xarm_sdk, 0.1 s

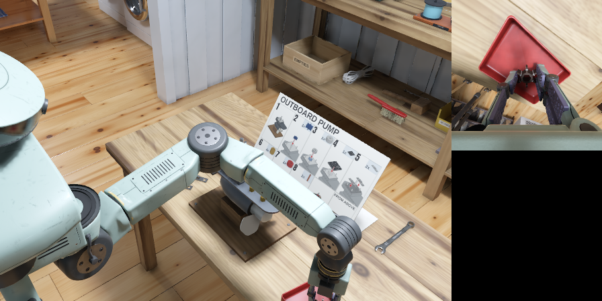R 655 -323 60, 0 0 -100, 50 -86 0, 35. Base. Camera 112 -639 1008, 48 61 -63, 79 -61 0
arm.set_servo_cartesian([655.4, -322.7, 60.0, -179.9, 0.2, 30.2])
arm.set_gripper_position(250)
base.move(0.0, 0.0, 0.0)

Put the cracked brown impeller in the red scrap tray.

arm.set_servo_cartesian([655.4, -322.7, 42.0, -180.0, 0.2, 30.2])
arm.set_gripper_position(154)
base.move(0.0, 0.2, 0.0)
